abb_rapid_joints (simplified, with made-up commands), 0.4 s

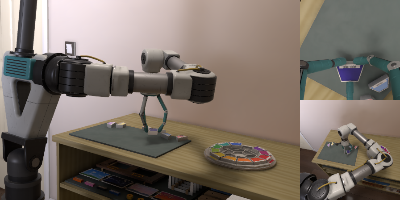R joints 92 53 -78 109 -90 99 -128, 484 -185 68, 0 0 -100, 100 7 0, 34, tips 0 -15 199, 13 7 199, -36 21 200. Torso joints 257. Base. Camera -776 -1072 494, 80 56 -19, 58 -81 4
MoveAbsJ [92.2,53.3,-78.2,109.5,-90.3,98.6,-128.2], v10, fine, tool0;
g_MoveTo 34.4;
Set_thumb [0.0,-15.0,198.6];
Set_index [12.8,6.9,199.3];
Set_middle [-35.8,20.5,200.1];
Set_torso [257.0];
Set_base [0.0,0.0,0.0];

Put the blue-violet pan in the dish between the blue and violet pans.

MoveAbsJ [92.8,59.6,-78.6,97.0,-91.6,97.8,-113.5], v300, fine, tool0;
g_MoveTo 19.5;
Set_thumb [0.0,-12.5,197.8];
Set_index [9.9,8.0,198.8];
Set_middle [-27.8,16.2,199.0];
Set_base [0.0,0.1,0.0];
